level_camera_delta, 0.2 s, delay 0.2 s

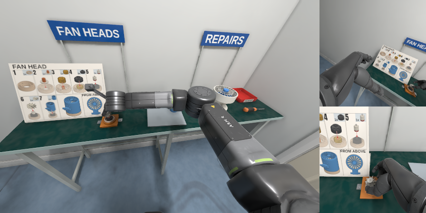R -256 395 424, -57 82 5, 10 0 100, 32, tips 15 14 124, 15 79 126, 6 44 73, -10 40 64, -22 40 57. L -524 197 12, 34 50 79, 84 22 -50, 96, tips 15 12 123, 21 -106 124, 4 -106 125, -13 -107 122, -28 -104 102. Base. Head -25 32. Camera 482, 4 64 77, 100 -7 0

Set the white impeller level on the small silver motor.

R502500500500500500501t500500500m500500500r500500502l500500503 L500500500500500500500 B500500500
